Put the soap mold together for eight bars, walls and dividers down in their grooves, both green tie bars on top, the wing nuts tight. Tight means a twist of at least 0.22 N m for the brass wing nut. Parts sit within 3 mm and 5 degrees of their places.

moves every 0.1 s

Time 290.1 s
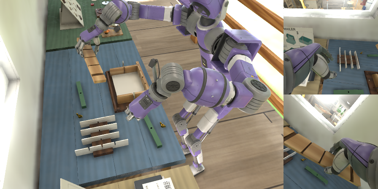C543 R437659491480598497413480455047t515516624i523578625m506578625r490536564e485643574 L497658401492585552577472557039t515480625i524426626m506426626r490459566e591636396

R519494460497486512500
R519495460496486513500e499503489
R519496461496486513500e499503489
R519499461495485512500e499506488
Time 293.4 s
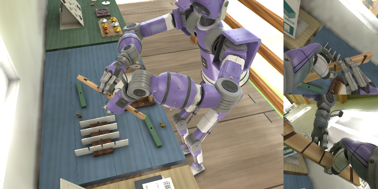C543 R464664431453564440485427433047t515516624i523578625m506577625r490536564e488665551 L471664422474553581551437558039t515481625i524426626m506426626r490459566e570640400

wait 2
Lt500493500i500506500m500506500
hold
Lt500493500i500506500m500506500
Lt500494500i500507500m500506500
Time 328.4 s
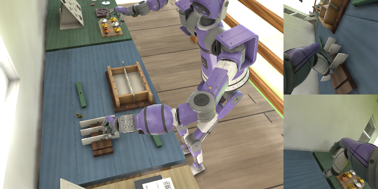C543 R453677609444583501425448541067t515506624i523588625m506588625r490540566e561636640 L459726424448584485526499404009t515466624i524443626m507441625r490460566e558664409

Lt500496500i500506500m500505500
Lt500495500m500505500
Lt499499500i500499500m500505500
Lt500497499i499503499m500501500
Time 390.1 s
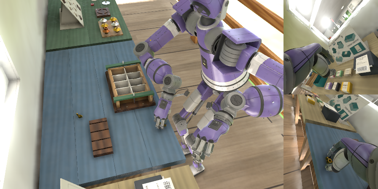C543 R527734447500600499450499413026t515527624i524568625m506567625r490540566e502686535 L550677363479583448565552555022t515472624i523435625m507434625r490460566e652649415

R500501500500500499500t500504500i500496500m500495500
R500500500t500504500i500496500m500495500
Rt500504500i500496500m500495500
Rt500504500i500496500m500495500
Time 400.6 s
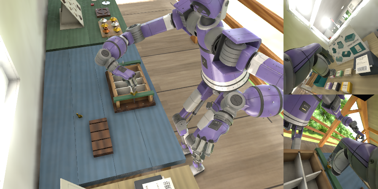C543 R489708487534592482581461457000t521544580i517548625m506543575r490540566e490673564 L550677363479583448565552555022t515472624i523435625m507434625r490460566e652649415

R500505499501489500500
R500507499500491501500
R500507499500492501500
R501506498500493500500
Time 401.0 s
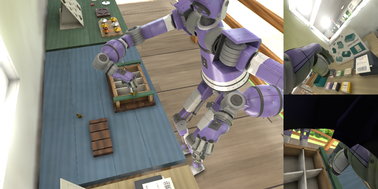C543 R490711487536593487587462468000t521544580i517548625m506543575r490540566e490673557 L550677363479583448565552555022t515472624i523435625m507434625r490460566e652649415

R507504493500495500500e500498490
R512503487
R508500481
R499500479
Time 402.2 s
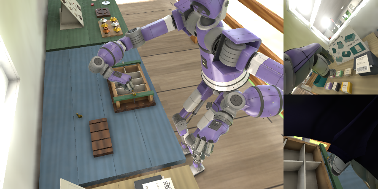C543 R485712485536593488588462472000t521544580i518546624m506543575r490540566e490672550 L550677363479583448565552555022t515472624i523435625m507434625r490460566e652649415

R522500500i499502501e499505517
R520500490i499502501
R512500481
R502501477i499505502
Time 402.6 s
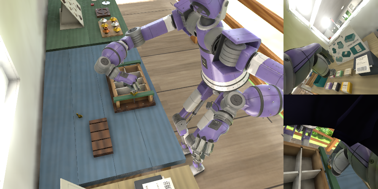C543 R493712483536593489588462472000t521544580i518544623m506543575r490540566e490673553 L550677364479582448565552555022t515472624i523435625m507434625r490460566e652649415

R490500481
R482500488i499505502
R478500499
R480501509
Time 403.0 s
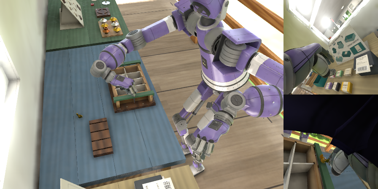C543 R487712478537592488588462472000t521544580i517551626m506543575r490540566e492670542 L551677363479582448565552555022t515472624i523435625m507434625r490460566e652649415

R488501518i500498499
R498500522
R508501520i500497499
R517500514e498506529
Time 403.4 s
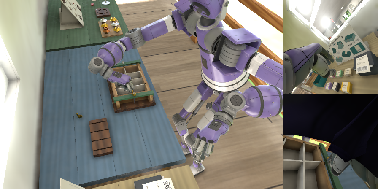C543 R484713484536593488588462472000t521544580i517547624m506543575r490540566e490672550 L550677363479583448565552555022t515472624i523435625m507434625r490460566e652649415

R522500502
R521500492i499502501
R513501483
R504500478
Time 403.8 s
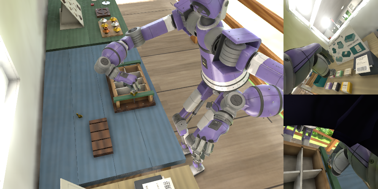C543 R493713484536593489588462472000t521544580i518544623m506543575r490540566e491673553 L550677364479583448565552555022t515472624i523435625m507434625r490460566e652649415

R492500479i499505502
R483500485
R479501497i499503501
R480500505
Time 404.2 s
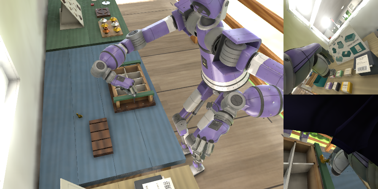C543 R489713477537592489588462472000t521544580i517550625m506543575r490540566e492671542 L551677363479583448565552555022t515472624i523435625m507434625r490460566e652649415

R486500507i500499500
Ri500498499
hold
Ri501494498
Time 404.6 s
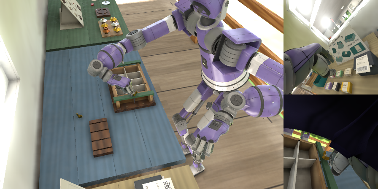C543 R484713479536592488588462472000t521544580i516553626m506543575r490540566e492669541 L551677363479583448565552555022t515472624i523435625m507434625r490460566e652649415

R500500502
R499500510i501494498
R500501519i501494498
R507501520
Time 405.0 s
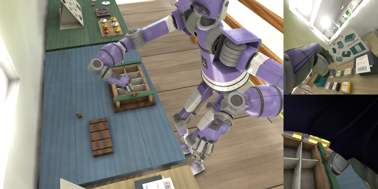C543 R484713483536593488588462472000t521544580i517550625m506543575r490540566e491670545 L551677363479583448565552555022t515472624i523435625m507434625r490460566e652649415

R515500516e497506531
R521500505i500500501
R522500494i500501501
R516500484
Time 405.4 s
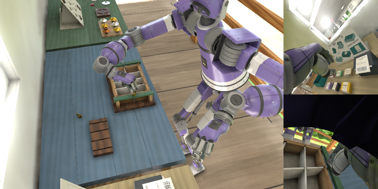C543 R491713486536593489588463472000t521544580i518543623m506543575r490540566e490673554 L550677364479582448565552555022t515472624i523435625m507434625r490460566e652649415

R507500478
R494500479i499503501
R485500483i499504501
R479500493i499503501
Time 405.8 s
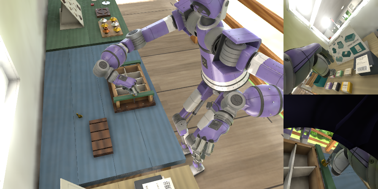C543 R490713478537592489588462472000t521544580i517548624m506543575r490540566e492672545 L551677364479582448565552555022t515472624i523435625m507434625r490460566e652649415

R478500504i499501500
R484500515i499501500
R493501521i500496499
R503501521i501492498
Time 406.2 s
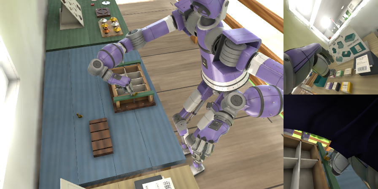C543 R484713481536592488588462472000t521544580i516553626m506543575r490540566e491670544 L551677363479583448565552555022t515472624i523435625m507434625r490460566e652649415

R514501520i501495498e496507532
R521500509e498506526
R522500498i500501500
R515500491
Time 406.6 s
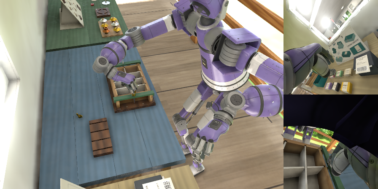C543 R490713486536593489588463472000t521543580i518543623m506543575r490540566e490673554 L550677364479582448565552555022t515472624i523435625m507434625r490460566e652649415

R507500490
R502500490
R500500490500501500500i499504501
R499500491500507500500i499505502
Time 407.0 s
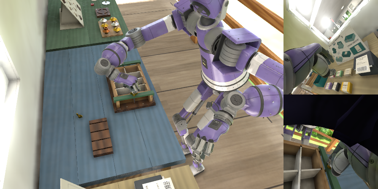C543 R492713483536593489588462472000t521543581i518543623m506543575r490540566e491673552 L551677364479582448565552555022t515472624i523435625m507434625r490460566e652649415

R498499493499515500500
R496499495499519500500i499505502
R496500495499519500500i498507502
R496500494499519500500i498508502
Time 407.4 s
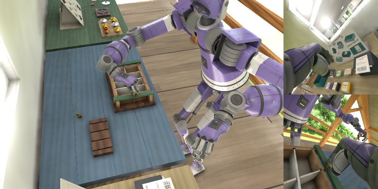C543 R492713482533593481579462452000t521544580i518545624m506543575r490540566e491676561 L551677364478582448565552555022t515472624i523435625m507434625r490460566e652649415

R495499494499519500500e502502525
R494499494499519501500i498507502
R493499494499519501500i498508502
R492499495499519500500
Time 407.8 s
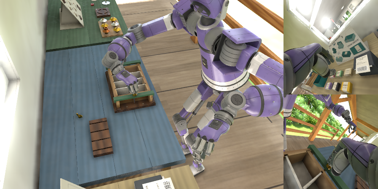C543 R492714481527593474565463434000t521544580i518545623m506543575r490540566e492677572 L551677364478582448565552555022t515472624i523435625m507434625r490460566e652649415

R491500495499520501500
R490500495499520501500
R489500495499520501500
R488500496499520501500i497509503
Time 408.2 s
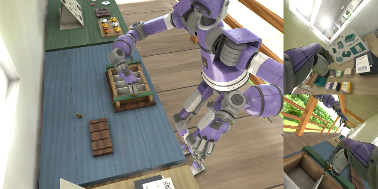C543 R492714480521593469548463420000t521544580i518544623m506543575r490540566e494678581 L551677364478582448565552555022t515472624i523435625m507434625r490460566e652649415

R486500496499520502500e503493518
R485500497499520502500i497510503e502491517
R484500498499520502500i497511503
R485500498499514502500i497512503
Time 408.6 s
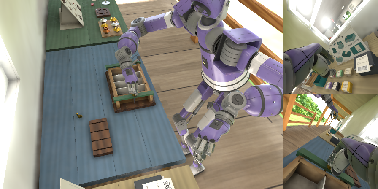C543 R491713480512593465523463410000t521544580i518545624m506543575r490540566e496676589 L551677364478582448565552555022t515472624i523435625m507434625r490460566e652649415

hold
Ri496513503
Ri496512503
Ri496513503
R490500500
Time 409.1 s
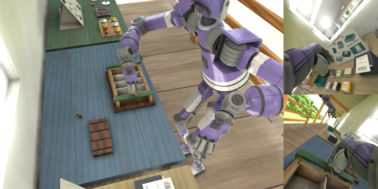C543 R492714480510593464519463409000t521544580i518545623m506543575r490540566e496675590 L551677364478582448565552555022t515472624i523435625m507434625r490460566e652649415

R496498501i496514504
R499491502
R501483501i496514503
R501478500
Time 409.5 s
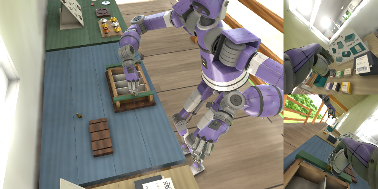C543 R492711481508593464518463409000t521544580i516553626m506543575r490540566e496673592 L550677364479582448565552555022t515472624i523435625m507434625r490460566e651649415

R500479499
R499488500i500496499
Ri501493498
Ri501493498
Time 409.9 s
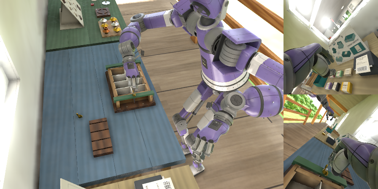C543 R492705481508593463518463409000t521544580i517551626m506543575r490540566e495671592 L550677363479583448565552555022t515472624i523435625m507434625r490460566e652649415

R500500500
Ri500501500
Rt500501507i499510503m500500504
Rt498493527i499524505m499504521
Rt496470542i500545503m499525542
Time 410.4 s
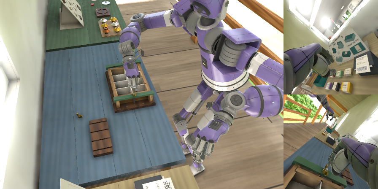C543 R492705481508593463518462409000t521545584i517551626m506543577r490540566e495671592 L550677363479583448565552555022t515472624i523435625m507434625r490460566e652649415

Rt494447534i504544499m500549543
Rt496452517i504531497m500557528
Ri503520496m501533509
Rt500489498i504512497m501519501
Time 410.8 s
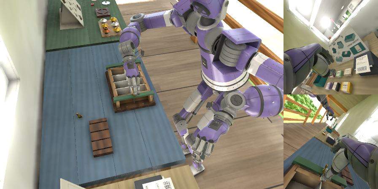C543 R492705481508593463518462409087t515494624i520597627m505595626r490540566e495671592 L550677363479583448565552555022t515472624i523435625m507434625r490460566e652649415

Rt500496499
hold
hold
hold
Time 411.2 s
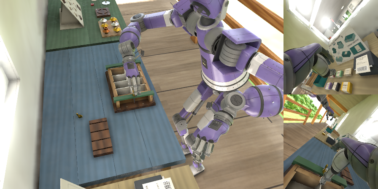C543 R492705481508593463518462409096t515488623i523606624m506606626r490540566e495671592 L550677363479583448565552555022t515472624i523435625m507434625r490460566e652649415

R500490500
R500481500
R500476500e496487501
R500478500e496487500
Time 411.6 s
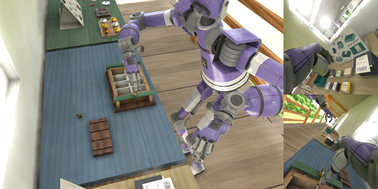C543 R492699481508593463518463409096t515488623i523606624m506606626r490540566e494668592 L551677363479582448565552555022t515472624i523435625m507434625r490460566e652649415

R500485500
hold
hold
hold
B503502505
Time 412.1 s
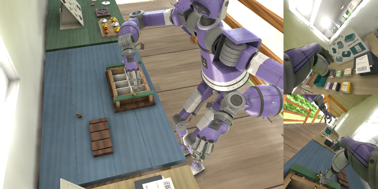C543 R492695481508593463518462409096t515488623i523606624m506606626r490540566e494666592 L550677363479583448565552555022t515472624i523435625m507434625r490460566e652649415

B510506519
B519513537
B527519552
B530521558
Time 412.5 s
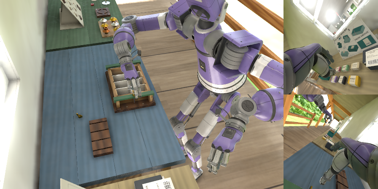C543 R492695461512593464529462412096t515488623i523606624m506606626r490540566e483666576 L564677351485582445559552562022t515472624i523435625m507434625r490460566e657649414

B528519553
B520514539
B510507520
hold
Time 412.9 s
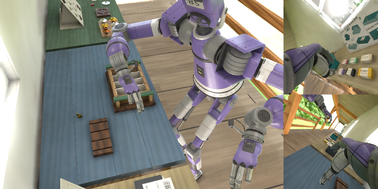C543 R494695443515593466537463415096t515488623i523606624m506606626r490540566e472666553 L576677341490583445552552568022t515472624i523435625m507434625r490460566e664649413

hold
hold
hold
hold
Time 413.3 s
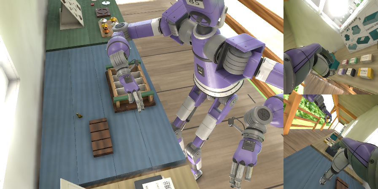C543 R494695444515593466537463415096t515488623i523606624m506606626r490540566e472666554 L575677342490583444552552568022t515472624i523435625m507434625r490460566e664649413

hold
hold
R493492502501502500500t500502500i500496501m500499499
R485484504502505501500t500507501i500490501m500493499
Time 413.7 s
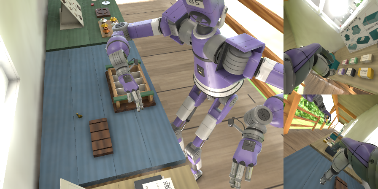C543 R492693444514593466535463414096t515489623i523603625m506605625r490540566e472666554 L575677341490583444552552568022t515472624i523435625m507434625r490460566e663649413

R471481507504510502500t500512501i500486501m500489500
R460484510506514502500t500515501i500488500m500487500
R452486511507517501500t500514500i500489500m500487500
R452489511507517501500t500513500i500488500m500488500
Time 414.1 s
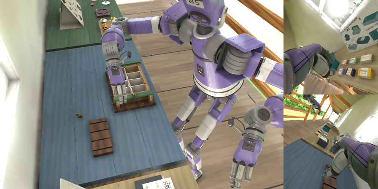C543 R477687448507595471520470407071t515504624i523589625m506591625r490540566e471659557 L575677342490582444552552568022t515472624i523435625m507434625r490460566e663649413

R452492511507517501500t500514500i500488500m500488500
R451494511507517501500t500514500i500488500m500488500e498486501
R453498511507517501500i500495500m500488500
R452500511507517500500t500502500i500495500m500495500
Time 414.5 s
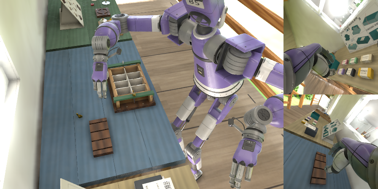C543 R454685453499598481494481402039t515521624i523575626m506574625r490540566e470654557 L575677341490582444552552568022t515472624i523435625m507434625r490460566e663649413

R451503511508517499500t500502500i500496500m500496500
R452505510508517499500t499500500i500498500m500499500
R451508511507517499500t500506499i500497499m500496499r500500498
R451511511507517499500t500501500i500499500m500499500r500500499
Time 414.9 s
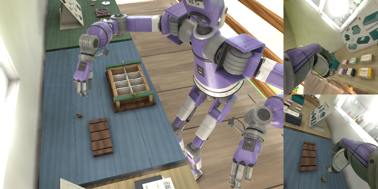C543 R434688458499600492470492405033t515523624i523571625m506571625r490540565e469652553 L575677341490582444552552568022t515472624i523435625m507434625r490460566e663649413

R455518510506516499500t500505499i500497499m500498499
R462525508505513499500t500499500i500501500m500501500r500500501e498501484
R474534505504509499500
R485539503502505500500t500498501m500501501
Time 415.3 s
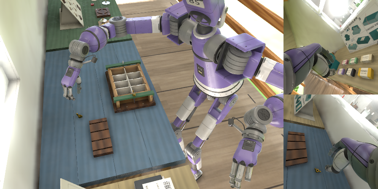C543 R420696461500600499455499411033t515523624i523571625m506571625r490540566e469653546 L575677341490582444552552568022t515472624i523435625m507434625r490460566e664648413

R494542501501502500500
R497539501
R499536500
R500534500
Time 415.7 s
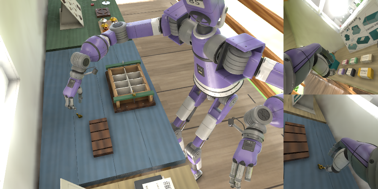C543 R418713461501600500453500412034t515522625i523571625m506572625r490540566e470660544 L575677342490583444552552568022t515472624i523435625m507434625r490460566e663648413

R499530500500501501500
R500526500
R500515500
hold
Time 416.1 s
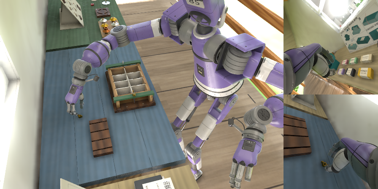C543 R418723461500600500452500412034t515522625i523571625m506572625r490540566e471665543 L575677341490583444552552568022t515472624i523435625m507434625r490460566e663648413

hold
hold
R500507500t500504500i500499501m500497500e499500498
R500515500500499500500t500506500i500496501m500495500e500503496
R500519500t500506500i500496500m500495500
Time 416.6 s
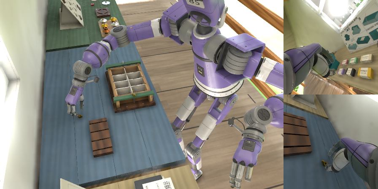C543 R418726461500600500453500412029t515525625i523570626m506569625r490540566e471666543 L575677342490583444552552568022t515472624i523435625m507434625r490460566e663648413

R500518500t500505500i500494500m500495500
R500517500t500505500i500494500m500495500
R500514500t500504500i500495500m500495500
R500508500t500505500i500494500m500495500
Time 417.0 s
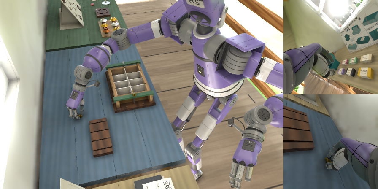C543 R418733461500600500453500412017t515532625i523563626m506563625r490540566e472669541 L575677341490583444552552568022t515472624i523435625m507434625r490460566e664648413

Rt500505500i500494500m500495500
Rt500505500i500494500m500495500
Rt500500499i500493499m500500499
Rt500505498i500497499m500497498
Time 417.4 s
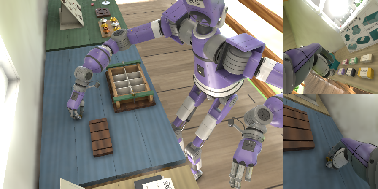C543 R418734461500600500453500412011t515533625i524558626m506560626r490540566e472669541 L575677341490583444552552568022t515472624i523435625m507434625r490460566e664648413

Rt501512496i499496498m500495497r500500498
Rt501514496m500494498r500500497
R500499500t501512497
R500494500r500500497
